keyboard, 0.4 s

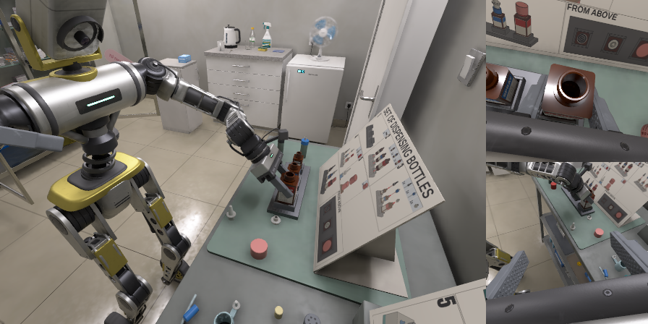R -302 182 321, 67 52 52, 72 -31 -62, 110. L 133 441 520, 67 69 -25, -35 0 -94, 48. Camera 525, 0 56 83, 100 0 0

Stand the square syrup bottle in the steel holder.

L> f1 z16
